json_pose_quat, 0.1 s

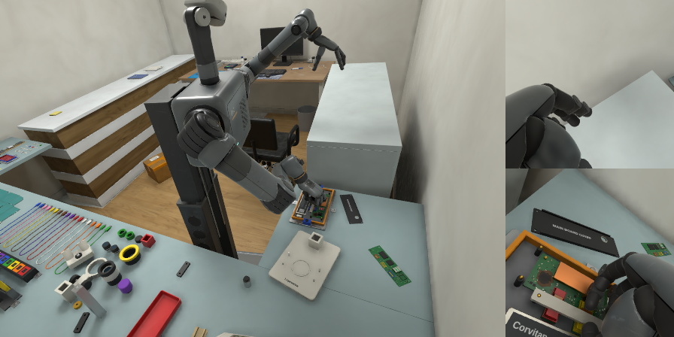R 379 106 24, -3 1 -100, 92 -38 -3, 4, tips 17 32 108, 25 61 109, 6 44 75, -13 41 67. L 428 456 525, 0 0 -100, -100 0 0, 96, tips 17 13 122, 29 -106 123, 6 -107 125, -18 -107 121. Base. Camera 386 -788 877, -24 78 -58, 97 20 -12
{"right": {"position": [0.379, 0.106, 0.024], "rotation": [0.011, -0.832, -0.555, 0.009], "gripper": 0.004, "thumb": [0.017, 0.032, 0.108], "index": [0.025, 0.061, 0.109], "middle": [0.006, 0.044, 0.075], "ring": [-0.013, 0.041, 0.067]}, "left": {"position": [0.428, 0.456, 0.525], "rotation": [0.000, 0.707, -0.707, 0.000], "gripper": 0.096, "thumb": [0.017, 0.013, 0.122], "index": [0.029, -0.106, 0.123], "middle": [0.006, -0.107, 0.125], "ring": [-0.018, -0.107, 0.121]}, "base": [0.000, 0.000, 0.000]}

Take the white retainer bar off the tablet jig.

{"right": {"gripper": 0.003, "thumb": [0.017, 0.035, 0.108], "index": [0.025, 0.059, 0.109], "middle": [0.006, 0.044, 0.074], "ring": [-0.013, 0.041, 0.066]}}
